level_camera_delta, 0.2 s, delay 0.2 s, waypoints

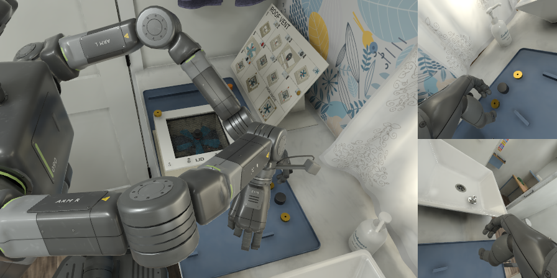R 109 680 339, 0 100 0, -27 0 -96, 32, tips 15 23 124, 24 70 126, 6 70 125, -10 40 66, -21 39 59. L 192 768 558, 0 100 -1, -100 0 6, 38, tips 15 -20 124, 23 -74 126, 6 -74 125, -10 -40 66, -22 -39 60. Base. Camera 822, 1 74 68, 100 -2 0

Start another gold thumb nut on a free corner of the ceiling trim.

R500500500500500500499t500500500i500499499m500500500l500500500 L504505500500492500499t500500500r500501499l501500500 B500500500
